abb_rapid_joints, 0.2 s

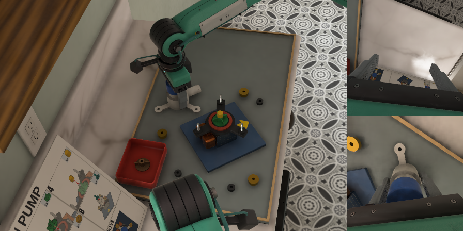R joints 87 47 -96 82 -91 81 4, 673 -332 43, 0 0 -100, 52 -85 -1, 64. L joints 91 41 -77 103 -86 103 -117, 574 184 210, 0 0 -100, 0 100 0, 110. Torso joints 688. Base. Camera 495 464 980, 15 -60 -78, -99 -11 -10
T_ROB_R: MoveAbsJ [87.4,46.7,-96.4,82.0,-90.5,81.4,4.0], vmax, fine, tool0;
T_ROB_R: g_MoveTo 63.9;
T_ROB_L: MoveAbsJ [91.2,40.6,-77.1,102.9,-86.1,103.1,-117.1], vmax, fine, tool0;
T_ROB_L: g_MoveTo 110.0;
Set_torso [688.2];
Set_base [0.0,0.0,0.0];

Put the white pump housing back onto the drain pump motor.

T_ROB_R: MoveAbsJ [87.3,46.6,-96.3,81.8,-90.4,81.4,4.0], vmax, fine, tool0;
T_ROB_R: g_MoveTo 47.4;
Set_base [-0.1,0.0,0.0];
